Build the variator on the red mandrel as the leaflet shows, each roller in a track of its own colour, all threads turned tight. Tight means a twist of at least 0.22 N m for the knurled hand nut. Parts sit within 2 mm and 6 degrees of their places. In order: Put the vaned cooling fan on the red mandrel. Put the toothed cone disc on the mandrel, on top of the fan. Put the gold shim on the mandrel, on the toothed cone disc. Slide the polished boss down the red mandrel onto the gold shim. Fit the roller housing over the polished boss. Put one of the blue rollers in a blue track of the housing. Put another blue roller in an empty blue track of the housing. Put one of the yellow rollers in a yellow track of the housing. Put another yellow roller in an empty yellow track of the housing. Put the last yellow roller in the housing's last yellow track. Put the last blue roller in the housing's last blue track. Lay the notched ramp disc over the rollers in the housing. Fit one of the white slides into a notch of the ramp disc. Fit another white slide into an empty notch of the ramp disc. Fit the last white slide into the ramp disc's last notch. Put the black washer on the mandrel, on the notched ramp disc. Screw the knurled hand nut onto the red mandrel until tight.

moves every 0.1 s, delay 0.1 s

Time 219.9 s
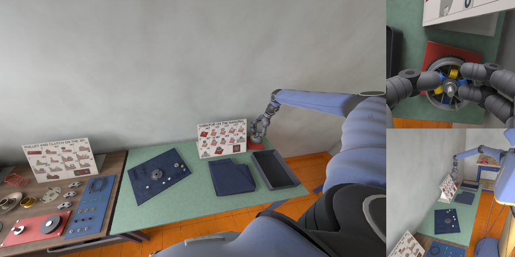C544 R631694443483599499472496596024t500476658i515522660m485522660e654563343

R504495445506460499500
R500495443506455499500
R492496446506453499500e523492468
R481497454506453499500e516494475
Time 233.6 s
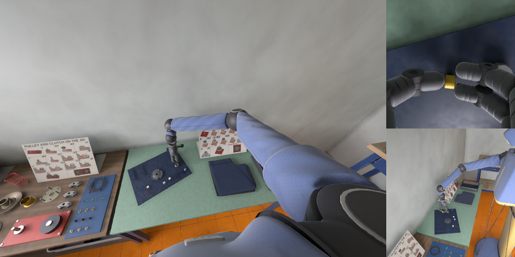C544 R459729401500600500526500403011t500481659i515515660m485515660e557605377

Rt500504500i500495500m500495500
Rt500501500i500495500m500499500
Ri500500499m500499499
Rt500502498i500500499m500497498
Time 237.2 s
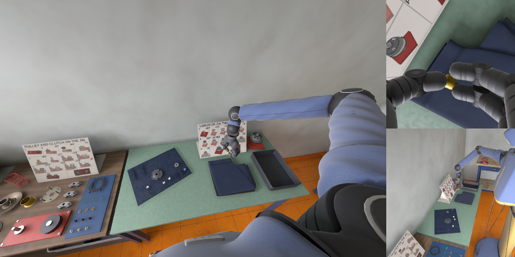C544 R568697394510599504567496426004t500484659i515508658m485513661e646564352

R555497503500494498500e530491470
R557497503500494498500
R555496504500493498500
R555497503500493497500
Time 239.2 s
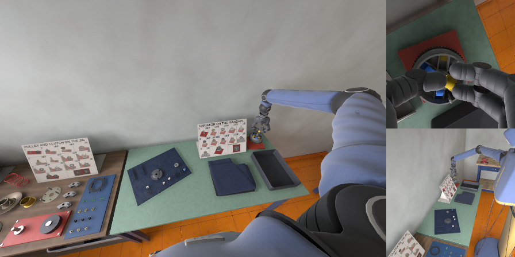C544 R643696453521597507592483465004t500484659i515508658m485513661e648562350

R498498503501499499500
hold
hold
R500506499t500503499m500494497
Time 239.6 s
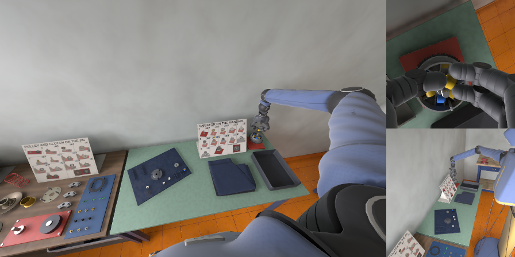C544 R643696456522597509592482466004t500484659i515508658m485513661e645563352

R500513499500499500500
R500516498
R500514498
R500512498
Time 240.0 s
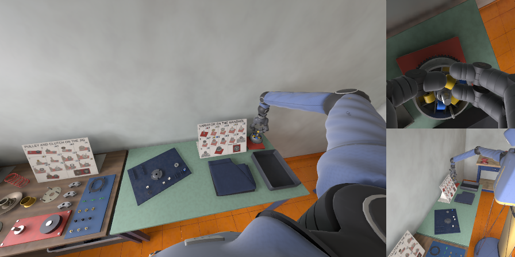C544 R644702456522597508593482467004t500484659i515508658m485513661e644565353

R499508498
R499504498
R499502498
R498500499
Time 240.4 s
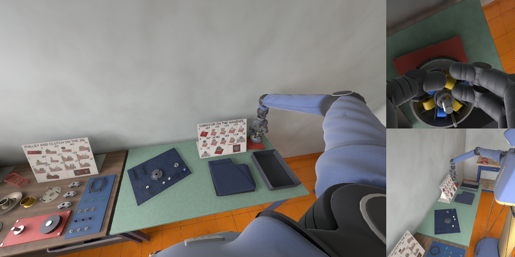C544 R644706456522597509593482467004t500484659i515508658m485513661e643568354

hold
R498498500501500501500
R498498499502500503500
R500499498503500507500
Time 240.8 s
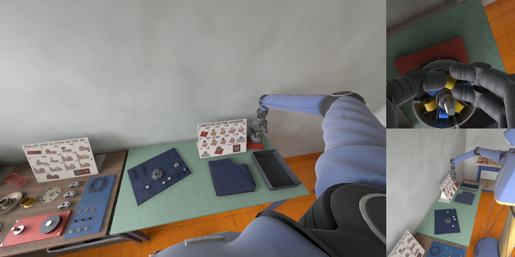C544 R643707456521597509593483467004t500484659i515508658m485513661e643568354

R501499497505500510500
R502499498505500509500
R502499498504500506500
hold
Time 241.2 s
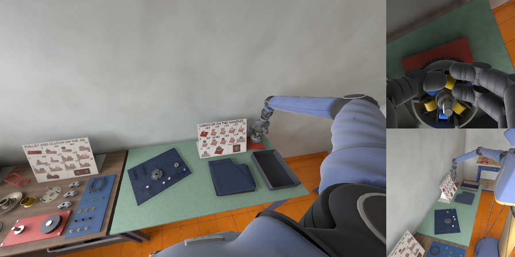C544 R643707456510598515594496467004t500484659i515508658m485513661e649568348

hold
R498498499500499501500
hold
hold
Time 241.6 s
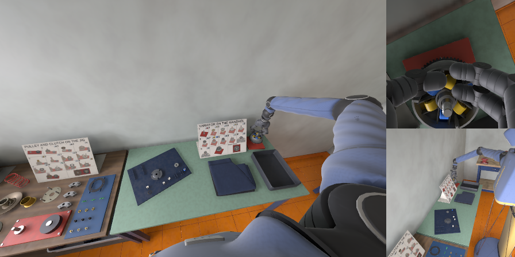C544 R643707456508598515594498467004t500484659i515508658m485513661e650568347

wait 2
Rt500502499m500497498
Rt500501500m500499500
Rt500498500i500502500m500502500
Rt500497500i500503500m500503500
Rt500495500i500505500m500505500
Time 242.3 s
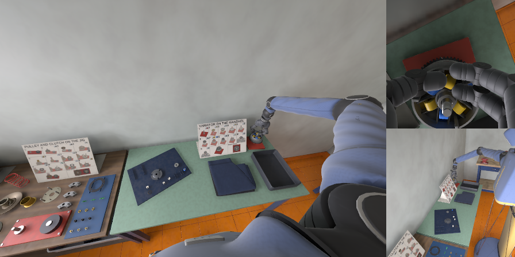C544 R643707456507599516594498467005t500483659i515508658m485513661e650568347

hold
Rt500499500
hold
R499495499
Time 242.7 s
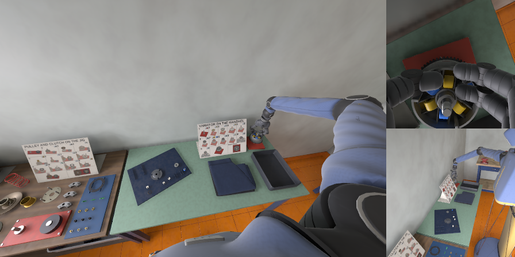C544 R643707456507599516594498467013t500479659i515513658m485518661e650568347

R499490499
R499483498e499494502
R499477498i500503501
R500476498i500504501m500500499
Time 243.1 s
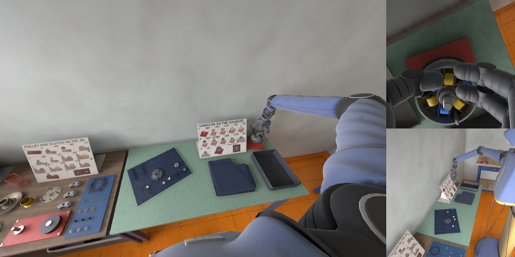C544 R643703456508598516595498467013t500480659i515513658m485518661e651566346

R500479498t500501499
R500485499
Ri500501501
R499497499i500501501
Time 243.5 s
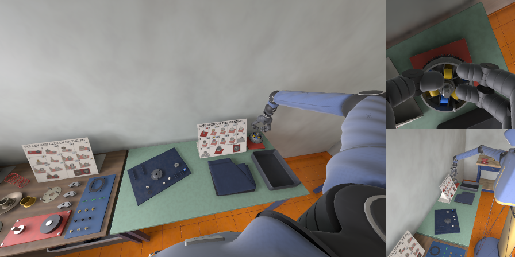C544 R643696456507598516594498467014t500480658i515517659m485518660e653562344

hold
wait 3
R499497498
hold
hold
